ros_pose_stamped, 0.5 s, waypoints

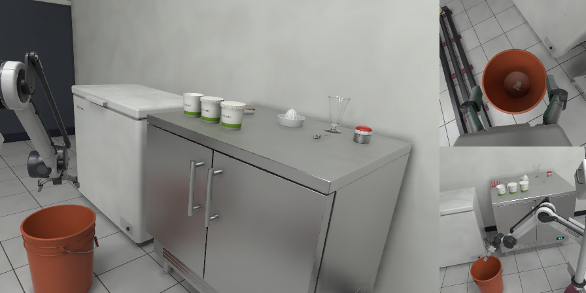R 487 798 553, 20 56 -81, 94 -33 0, 126. Base. Camera 77 -548 1179, 68 67 -29, 72 -69 8
pose: {position: {x: 0.4871, y: 0.7982, z: 0.5526}, orientation: {x: -0.776, y: -0.550, z: -0.253, w: 0.179}}
gripper: {position: 0.1259}
base: {forward: 0.0000, left: 0.0000, turn_left: 0.000}

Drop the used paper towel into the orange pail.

pose: {position: {x: 0.4871, y: 0.7977, z: 0.5541}, orientation: {x: -0.775, y: -0.550, z: -0.254, w: 0.179}}
gripper: {position: 0.1260}
